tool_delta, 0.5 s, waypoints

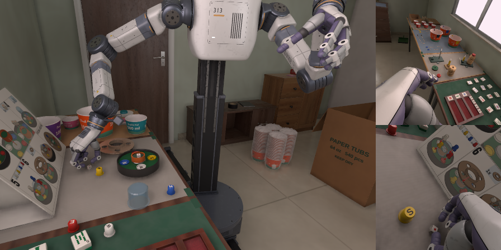R -344 429 668, 0 100 0, -60 0 -80, 10, tips 18 29 106, 18 65 107, 7 44 74, -10 40 66, -22 39 59. L 242 16 488, -71 67 -20, -32 -5 95, 96, tips 15 12 123, 21 -106 124, 4 -106 125, -13 -107 122, -28 -104 102. Base. Camera 1200, 1 36 93, 100 -3 0

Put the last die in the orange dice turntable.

R500500507500500500490t499506500i500491500m500500499r500500499l500500500 L500500500 B500500500
